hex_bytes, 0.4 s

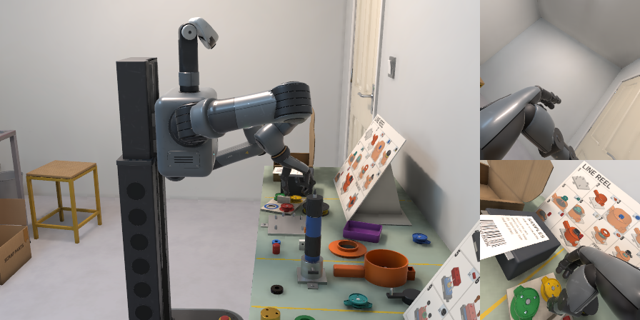R 188 537 1518, 0 100 1, 98 0 19, 46, tips 16 15 124, 26 78 125, 6 78 125, -13 40 66. L 131 335 1981, 74 -3 67, 64 31 -70, 96, tips 17 13 122, 29 -106 123, 6 -107 125, -18 -107 121. Base. Camera 582, 0 27 96, 100 0 0

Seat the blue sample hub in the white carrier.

73E85867D8F08DABD46AF8007DF80080281E80080081F800800800800800800800800800800000800800800800800800800800800800800800800800800
